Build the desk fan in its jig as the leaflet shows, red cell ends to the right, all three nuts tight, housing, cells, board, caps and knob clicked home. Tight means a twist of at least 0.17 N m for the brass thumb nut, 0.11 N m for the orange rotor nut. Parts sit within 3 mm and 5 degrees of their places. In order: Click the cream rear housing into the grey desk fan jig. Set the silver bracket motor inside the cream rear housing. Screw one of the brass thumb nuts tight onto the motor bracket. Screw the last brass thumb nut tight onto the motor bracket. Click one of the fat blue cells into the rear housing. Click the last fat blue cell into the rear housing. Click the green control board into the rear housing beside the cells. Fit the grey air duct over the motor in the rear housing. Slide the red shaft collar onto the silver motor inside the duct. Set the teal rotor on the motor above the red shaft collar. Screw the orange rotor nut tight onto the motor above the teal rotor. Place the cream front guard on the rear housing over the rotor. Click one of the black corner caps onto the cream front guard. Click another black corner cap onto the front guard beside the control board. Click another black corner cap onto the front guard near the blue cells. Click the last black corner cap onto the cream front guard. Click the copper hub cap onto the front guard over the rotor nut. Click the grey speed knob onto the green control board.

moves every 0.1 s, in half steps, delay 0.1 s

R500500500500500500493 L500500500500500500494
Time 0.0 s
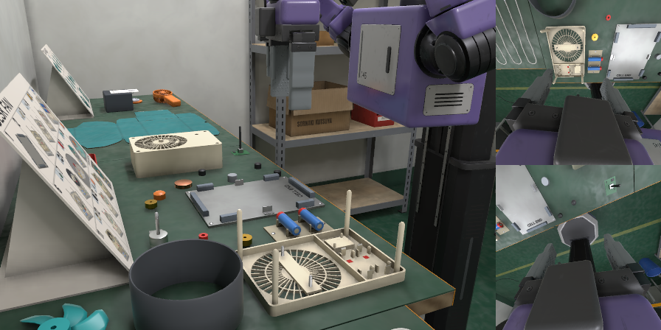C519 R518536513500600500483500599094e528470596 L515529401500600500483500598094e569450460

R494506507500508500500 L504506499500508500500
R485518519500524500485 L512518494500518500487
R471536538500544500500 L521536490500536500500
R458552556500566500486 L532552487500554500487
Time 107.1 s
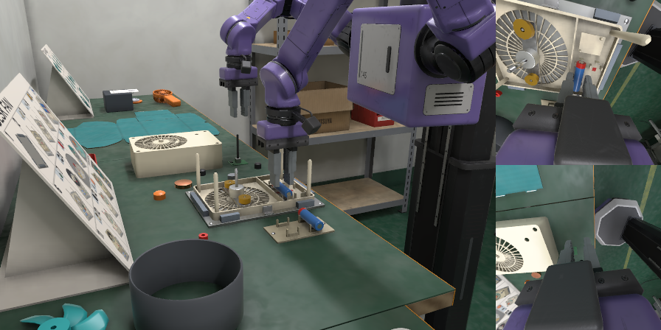C519 R494565545500600500591500542022e530486616 L517582458500600500593500537021e558464421

hold
L500500500500500500479
hold
hold
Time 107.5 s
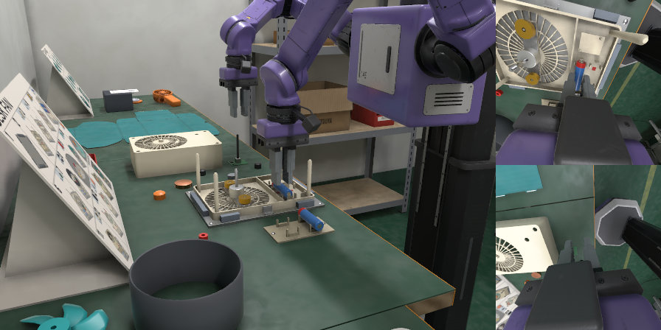C519 R494565545500600500591500542022e530486616 L517582458500600500593500537000e558464421

hold
L500504500
L500514500
L500518500
L500518500
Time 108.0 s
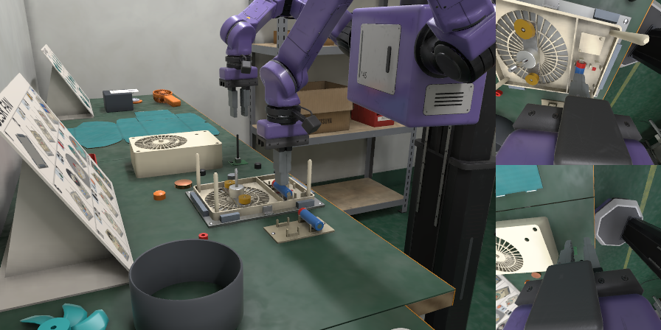C519 R494565545500600500591500542022e530486616 L517583458500600500593500537000e557464422

L500516500
L500520500
L500520500
L500520500
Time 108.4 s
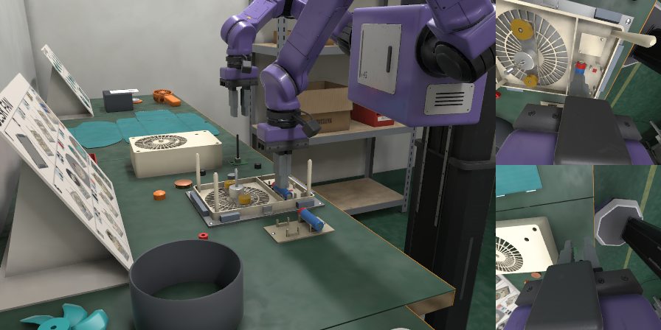C519 R494565545500600500591500542022e530486616 L517585458500600500593500537000e556465422

L500512500
L502502500
L502496500
hold
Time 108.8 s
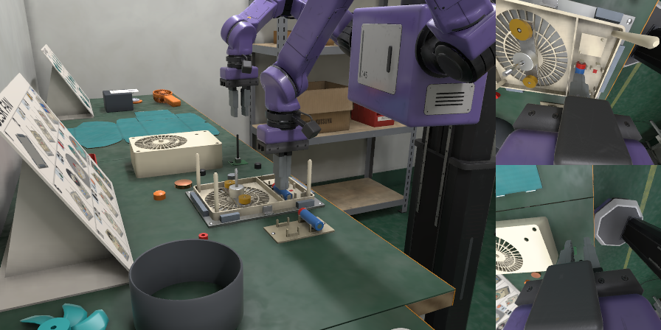C519 R494565545500600500591500542022e530486616 L517585458500600500593500537000e556465423

hold
hold
L500498500
hold
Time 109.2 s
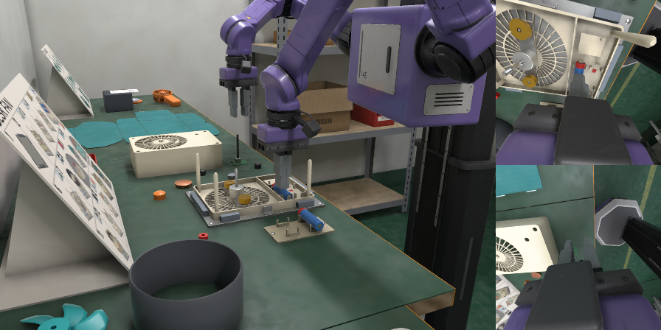C519 R494565545500600500591500542022e530486616 L517584459500600500593500537000e556464422

hold
L500480498e515496487
L501456494500500500510e532486477
L504424482500500500507e560476462
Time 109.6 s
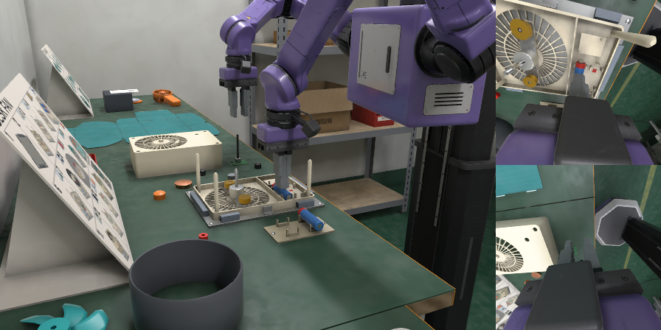C519 R494565545500600500591500542022e530486616 L517583458500600500593500537000e559464420

L509406471e578470456
L512408466500500500505e582476455
L515426462500500500509
L515460460
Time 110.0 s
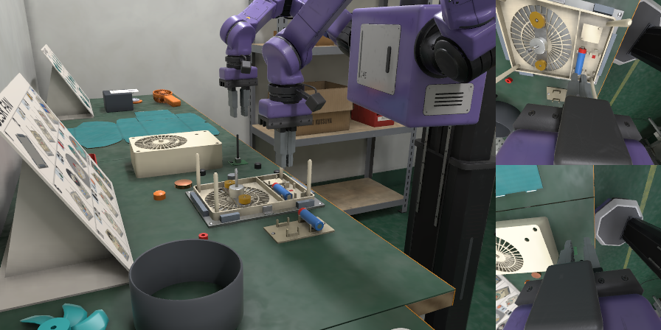C519 R494565544500600500591500542022e530486616 L519568454499600501593500537013e572459413

L515492452498500498507
L521522435
L525544417498498500507
L532558405
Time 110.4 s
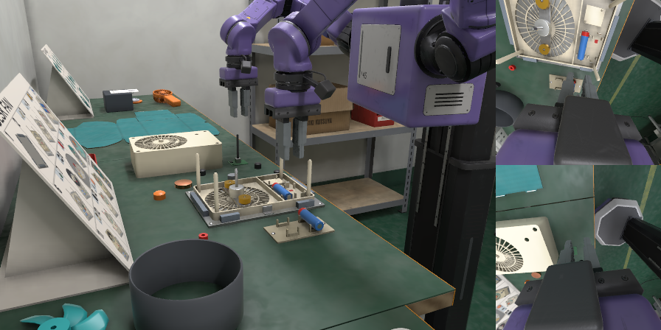C519 R494565545500600500591500542022e530486616 L522566445500600500593500537027e578461407

L532560403500500500503e533534446
L527550416e529532453
L521538437e522526466
L512522464e509512486
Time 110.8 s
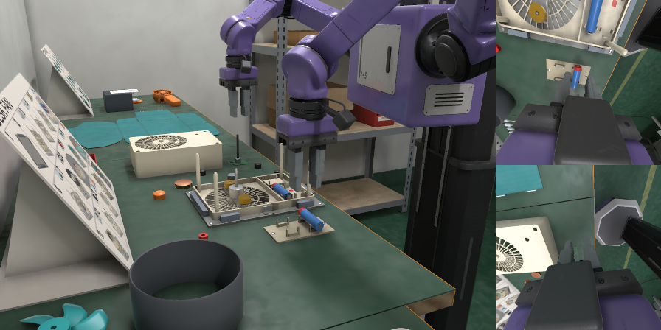C519 R494565544500600500591500542022e530486616 L527576429500600501593500537030e583466399

Le503504495
hold
hold
hold
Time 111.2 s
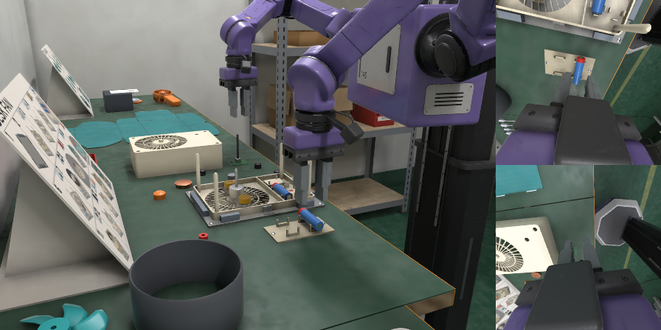C519 R494565545500600500591500542022e530486616 L528578426500600500593500537030e584467398

L500516500
L500532500
L500544500498498500500
L500542500
